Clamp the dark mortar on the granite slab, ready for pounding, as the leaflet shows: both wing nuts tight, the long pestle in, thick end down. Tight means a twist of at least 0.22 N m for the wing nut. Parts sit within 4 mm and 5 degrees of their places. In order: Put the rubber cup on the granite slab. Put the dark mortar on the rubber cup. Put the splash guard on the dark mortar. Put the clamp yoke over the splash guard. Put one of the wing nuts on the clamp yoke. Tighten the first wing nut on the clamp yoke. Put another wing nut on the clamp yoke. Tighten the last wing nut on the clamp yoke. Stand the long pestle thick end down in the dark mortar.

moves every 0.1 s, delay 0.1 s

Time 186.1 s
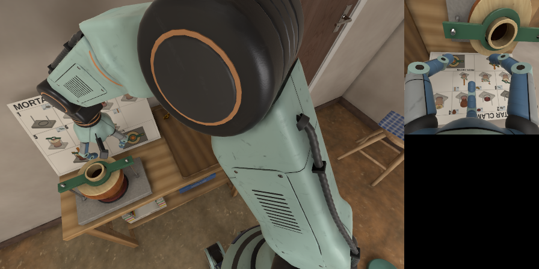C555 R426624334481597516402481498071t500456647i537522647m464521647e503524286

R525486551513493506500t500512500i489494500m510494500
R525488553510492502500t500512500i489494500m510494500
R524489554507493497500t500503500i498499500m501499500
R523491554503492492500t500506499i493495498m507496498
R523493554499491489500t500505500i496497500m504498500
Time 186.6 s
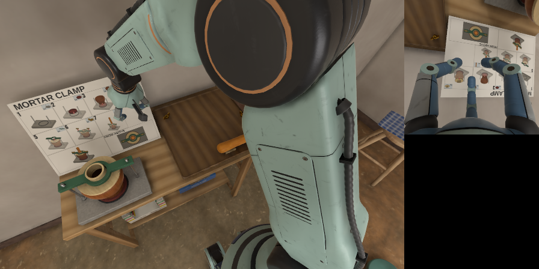C555 R440617364473592529405478480043t500471647i525515647m475514647e513521291

R523495555494491486500t500506499i493496498m507496498
R523499555490490485500t500502501i499499501m501499501
R520510551488490486500t500505498i494497498m505497498
R518522545488491488500t500500501i500500501m499501501
R514533534491494492500i501501501
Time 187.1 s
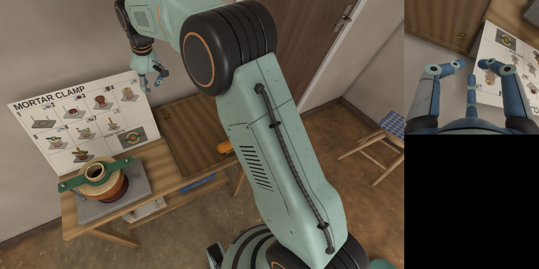C555 R453618392493599510407497463027t500478646i518510646m482510645e507539313

R510540523494496495500t500498501i503502501
R506544513496497497500
R502547506
R501548503500500499500
R500546501
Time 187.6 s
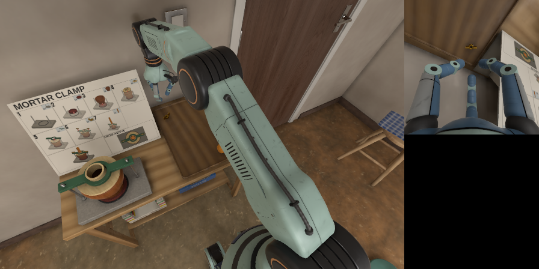C555 R457641401500600500409500458031t500476647i521512647m480512646e502562328

R500542500
R500537499
R500527500
R500515500
R500507500
